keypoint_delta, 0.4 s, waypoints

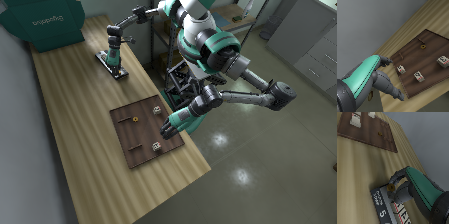R -237 737 688, 1 100 0, -16 0 -99, 20, tips 14 29 124, 24 64 125, 6 64 124, -10 40 60, -21 40 54. L 84 611 280, 0 100 1, 92 0 40, 96, tips 15 12 123, 21 -106 124, 4 -106 125, -13 -107 122, -28 -104 102. Base. Camera 786, 8 86 50, 100 -9 0

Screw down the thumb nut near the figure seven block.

R501502499514500474484500524t500502500i499499499m500499500r500501498l500500499 L500500500 B500500500
